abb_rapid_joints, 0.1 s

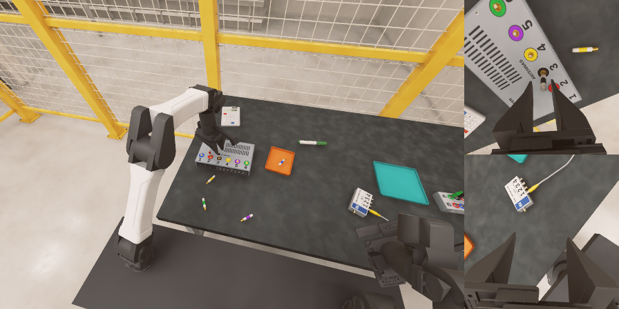R joints 3 -56 144 63 104 -116, 237 -370 184, 49 -21 -85, -81 -48 -35, 75. L joints 11 43 64 73 90 75, 486 173 99, 1 -1 -100, -90 44 -1, 27. Camera 27 17 699, 59 14 -79, 22 -98 0
T_ROB_R: MoveAbsJ [3.1,-56.4,144.4,62.5,103.8,-116.4], vmax, fine, tool0;
T_ROB_R: g_MoveTo 75.0;
T_ROB_L: MoveAbsJ [11.0,42.6,63.6,73.1,89.7,74.7], vmax, fine, tool0;
T_ROB_L: g_MoveTo 27.4;

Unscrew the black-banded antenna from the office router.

T_ROB_L: MoveAbsJ [11.4,47.7,55.3,76.7,89.7,50.6], vmax, fine, tool0;
